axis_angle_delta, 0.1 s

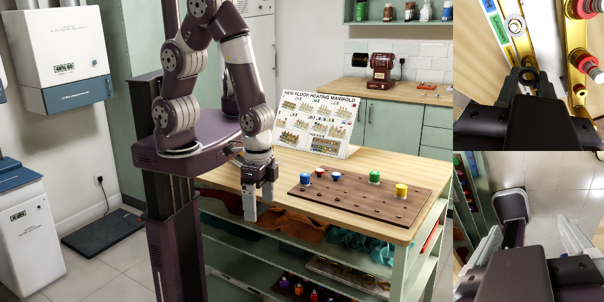R 328 -247 269, 0 0 -100, 0 -100 0, 94. L -165 577 123, 0 -1 -100, 87 49 0, 33. Base. Camera 693 -1024 759, -46 81 -37, 88 48 -6

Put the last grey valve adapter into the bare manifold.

right position: 0.0 0.0 0.0; rotation: -0.36 0.93 0.03 0.1
left position: -0.4 0.2 -0.8; rotation: 0.66 0.53 0.54 0.9; gripper: 0.0
base: 0.0 0.0 0.0
